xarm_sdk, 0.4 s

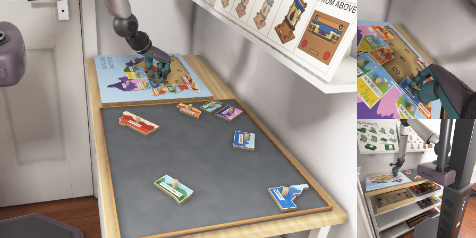R 566 165 33, 5 1 -100, 99 13 5, 3, tips 15 36 124, 24 54 125, 6 56 125, -10 43 56, -22 42 51. Base. Camera 165 -879 511, 37 79 -49, 92 -39 6
arm.set_servo_cartesian([566.0, 165.4, 32.7, 177.3, -0.5, 97.3])
arm.set_gripper_position(30)
arm.move_thumb(15.5, 36.5, 124.2)
arm.move_index(24.1, 54.0, 125.3)
arm.move_middle(6.2, 55.9, 125.4)
arm.move_ring(-10.0, 43.1, 55.8)
arm.move_little(-21.7, 41.8, 50.7)
base.move(0.0, 0.0, 0.0)

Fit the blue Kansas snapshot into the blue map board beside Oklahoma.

arm.set_servo_cartesian([565.1, 163.4, 32.8, 177.4, -0.5, 97.3])
arm.set_gripper_position(53)
arm.move_thumb(15.6, 34.7, 124.2)
arm.move_index(24.1, 56.4, 125.4)
arm.move_middle(6.2, 58.3, 125.5)
arm.move_ring(-10.1, 43.4, 55.7)
arm.move_little(-21.4, 41.9, 50.7)
base.move(-0.1, -0.1, 0.0)
